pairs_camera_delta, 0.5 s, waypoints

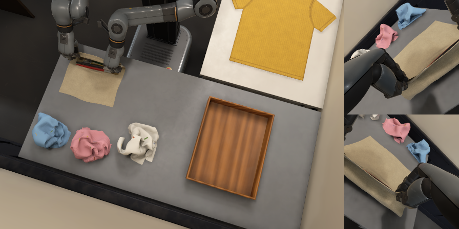R -439 -276 1175, 0 19 98, -21 96 -18, 0, tips 15 39 123, 24 49 124, 6 50 126, -13 48 121. L -263 -220 1160, 1 20 98, 37 -91 19, 0, tips 15 -33 122, 23 -43 122, 6 -46 124, -13 -48 121. Base. Camera 1165, 0 -20 -98

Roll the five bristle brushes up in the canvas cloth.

R: position x=-7 y=+22 z=+3 rotation rx=+8.4 ry=+1.9 rz=-0.4 grip=+1 thumb thumb_x=+5 thumb_y=+25 thumb_z=-12 index index_x=-1 index_y=-17 index_z=-8 middle middle_x=+0 middle_y=-11 middle_z=-6 ring ring_x=+0 ring_y=+0 ring_z=+0 | L: position x=-6 y=+22 z=+3 rotation rx=+8.2 ry=+3.1 rz=-1.2 thumb thumb_x=+4 thumb_y=-19 thumb_z=-7 index index_x=-1 index_y=+10 index_z=-5 middle middle_x=+0 middle_y=+6 middle_z=-3 ring ring_x=+0 ring_y=+0 ring_z=+0 | base forward=+0 left=+0 turn_left=+0.0
